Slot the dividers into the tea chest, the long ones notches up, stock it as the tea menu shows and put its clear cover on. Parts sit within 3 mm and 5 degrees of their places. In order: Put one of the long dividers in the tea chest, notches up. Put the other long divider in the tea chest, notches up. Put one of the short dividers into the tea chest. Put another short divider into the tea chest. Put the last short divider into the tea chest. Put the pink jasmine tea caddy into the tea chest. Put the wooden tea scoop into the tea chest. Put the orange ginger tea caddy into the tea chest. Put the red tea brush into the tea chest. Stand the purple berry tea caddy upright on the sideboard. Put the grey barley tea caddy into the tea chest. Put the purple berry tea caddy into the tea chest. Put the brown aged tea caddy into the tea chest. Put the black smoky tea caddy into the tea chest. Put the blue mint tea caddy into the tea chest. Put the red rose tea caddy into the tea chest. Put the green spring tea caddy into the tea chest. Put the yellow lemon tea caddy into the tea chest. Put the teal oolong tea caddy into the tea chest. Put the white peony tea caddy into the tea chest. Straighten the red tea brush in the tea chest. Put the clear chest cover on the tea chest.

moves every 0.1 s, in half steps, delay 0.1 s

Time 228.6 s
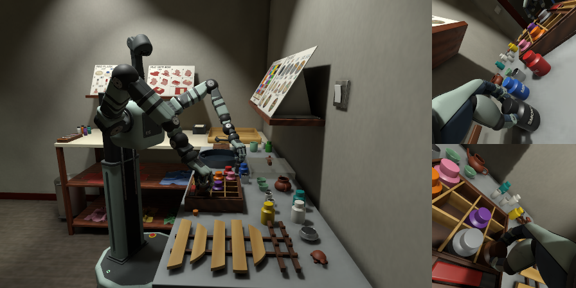C515 R487603471499600499592500462025t513518604i520557605m506556605r492536546e418502477 L530607570512597477454526585029t512483605i520441606m506441605r492466555e489513638

Lt501485497i499508498m499505498
Lm499506498r500500497
Lt501485497i499509498m500507498
Lm500507498r500500498
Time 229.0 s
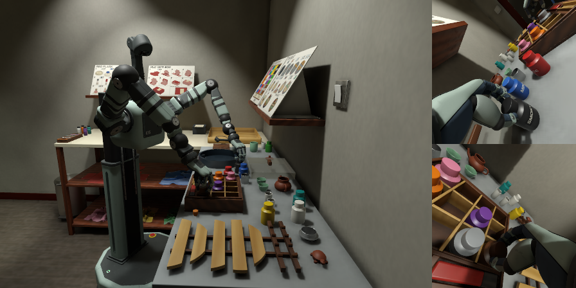C515 R487603471499600499592500462025t513518604i520557605m506556605r492536546e418502477 L530607570512597477454526585027t512481604i520442605m505442605r492466552e489512638

Lr500500498
R500500500t501507499i499496499m500497499 L498488501r500500498
R498502501t500499500i500499500m500499500 L498468501
R497500500i500501500m500501500 L496444498r500500498
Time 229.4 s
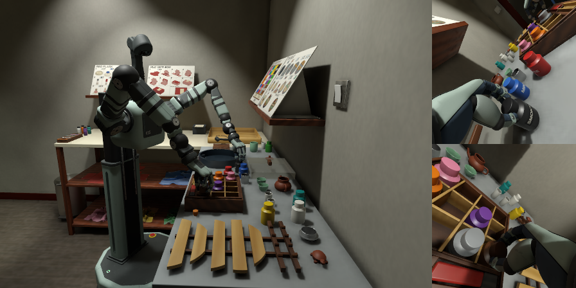C515 R487603471499600499592500462027t513517604i520557605m506556605r492536546e418502477 L530605570512597477454526585026t512481605i520442605m505442605r492466550e488510638

R496498501i500501500 L495422496
R496490498t500500499i500501500m500501500 L493418480500502500500
R495478496t500499500i500501500m500501500 L489426456t502485496r500499499
R490470480500494500500t500495500i500506500m500505500 L489444431500502500500
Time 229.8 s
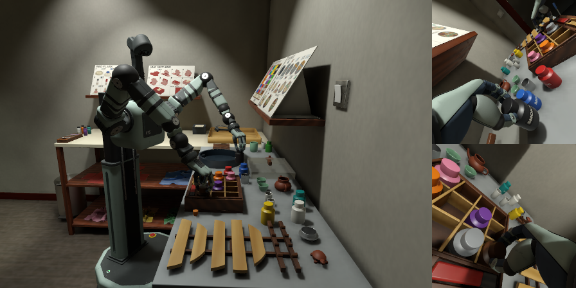C515 R487601471499600499592500462030t513516604i520559605m506558605r492536546e417501478 L529589565512597477455526585026t512481605i520442605m505442605r492466549e480500637

R478468457500486500500t500492500i500509500m500510500r500499504 L484464412502502499500e501482442
R468474437500482500500t500494500i500508500m500510500 L482482399502504499500r500499499e511494427
R465486429500480500500t500498500m500506500r500499504 L478492394500504500500
R468496437500482500500r500499505 L480498393
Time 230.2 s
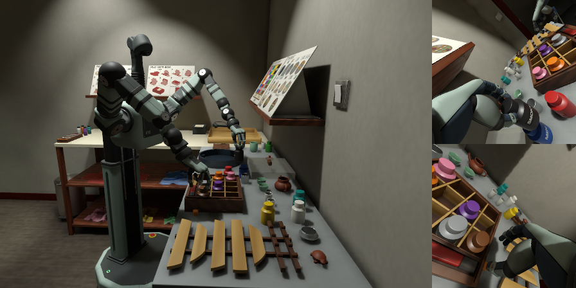C515 R481596459499600499596500474046t513510604i520568605m506568606r492535550e405501471 L526584544511597477457525587026t512481604i520442605m505442605r492465547e481498622

R478498457500488500500 L482498396499502498500
R487498480500494500500r500500504 L482498399499504498500
Rr500500502 L482498399497504500500
L482498399
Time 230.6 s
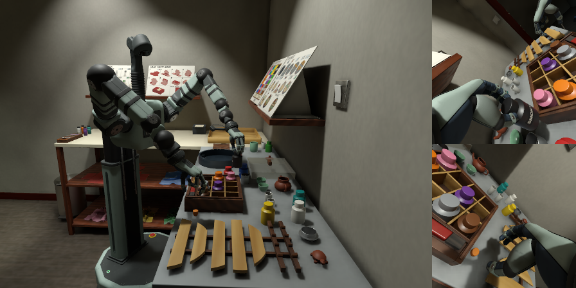C515 R478596453499600499598500480046t513510604i520568605m506568606r492534555e401502468 L522584521511597477459526588026t512481604i520442605m505442605r492465547e481500604

R498498501 L481498397500504500500
L481498397
L481496397499504498500
R498498504 L482498399
